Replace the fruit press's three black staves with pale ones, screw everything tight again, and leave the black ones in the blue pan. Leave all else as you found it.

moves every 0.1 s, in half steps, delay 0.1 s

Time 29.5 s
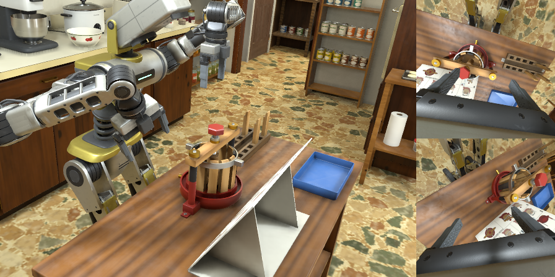C526 R468620485521589540573458554110e391601462 L508600562500600500547500588110e522557632

R516492519497544529500e533474494
R515492515494544528500e534470496
R512492514492544524500e529468499
R510492511491544522500e525466501
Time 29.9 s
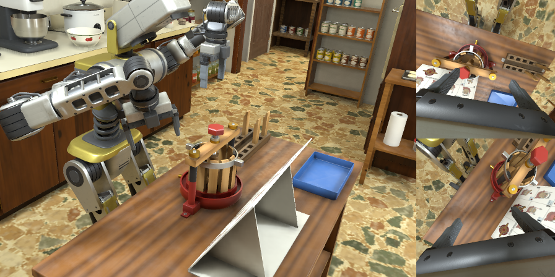C526 R472618489513593533594477527110e399595461 L508600562500600500547500588110e522557632

R508492507490544521500e520462503
R506490503490544519500e518464504
R503490501488542515500e514466506
R502490499487538514500e513468507
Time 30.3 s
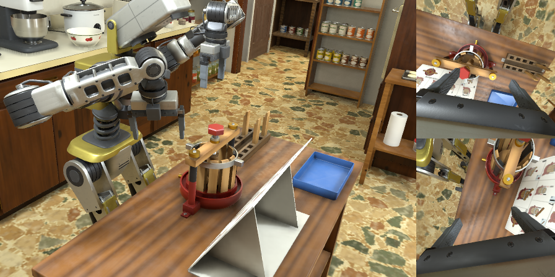C526 R474616490508597523600493496110e404588461 L508600562500600500547500588110e522557632

R501490497488536511500e511468508
R500490496488536511500e511470508
R498490496488532508500e506472508
R498492496489530506500e505474509
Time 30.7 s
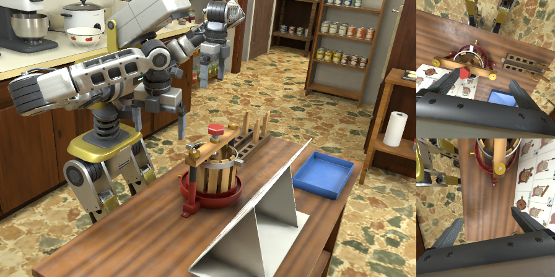C526 R474614490503599512595500468110e406581463 L508600562500600500547500588110e522557632

R498492496489526506500e502476508
R497492495491522505500e502480508
R500494496492518502500e501484506
R498494496494514501500
